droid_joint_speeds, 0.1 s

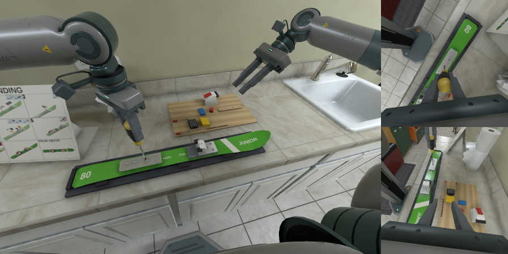R joints 110 67 -100 94 -45 78 -64, 577 -328 228, 0 66 -75, 100 -1 0, 44. L joints 107 29 -86 123 -71 92 -135, 451 79 192, 0 0 -100, 76 65 0, 29. Torso joints 712. Base. Head -14 46. Camera 134 -21 524, 67 -16 -72, -23 -97 0

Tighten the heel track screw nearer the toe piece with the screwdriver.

[0.00, 0.00, 0.00, 0.00, 0.00, 0.00, 0.00, 0.65, 0.23, 0.01, -0.24, 0.00, 0.09, -0.20, 2.07, 1.00, -0.002, 0.000, 0.000, 0.00, 0.00, 0.00]
